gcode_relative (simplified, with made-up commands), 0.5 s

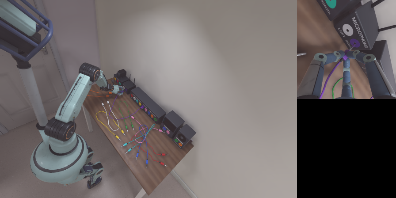R 597 272 859, 76 -4 -65, 29 -87 39, 10, tips 0 -14 145, 9 5 145, -12 7 146. Base. Camera -31 -554 1889, 56 41 -72, 72 -67 18

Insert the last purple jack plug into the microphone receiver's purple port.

G91 G1 X16.2 Y-0.1 Z0.1 A0.0 B0.4 C-0.1 S0.0
